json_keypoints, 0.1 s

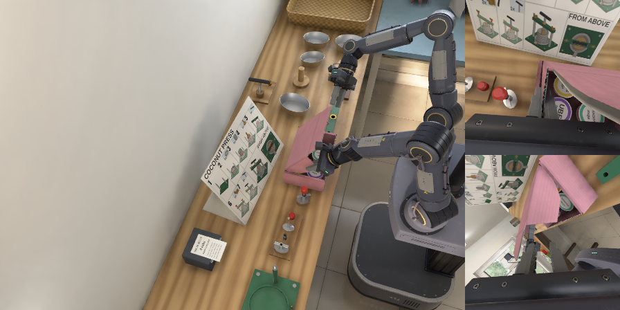R 459 -155 229, 8 85 -52, -61 -37 -70, 24. L 494 108 135, 63 1 -77, 4 -100 3, 2. Base. Camera 355 976 1464, 27 -51 -81, -94 -34 -10
{"right": {"points": [448.7, -257.2, 291.6, 472.3, -147.0, 244.9, 445.2, -163.2, 213.9]}, "left": {"points": [417.7, 107.1, 227.9, 494.2, 96.9, 135.3, 493.2, 119.2, 134.7]}, "base": [0.0, 0.0, 0.000]}

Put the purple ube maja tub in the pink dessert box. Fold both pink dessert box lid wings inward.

{"right": {"points": [456.7, -263.6, 287.5, 479.3, -148.6, 253.4, 448.9, -160.1, 223.3]}, "left": {"points": [418.0, 107.0, 227.4, 494.4, 97.7, 134.8, 493.6, 117.6, 134.2]}}
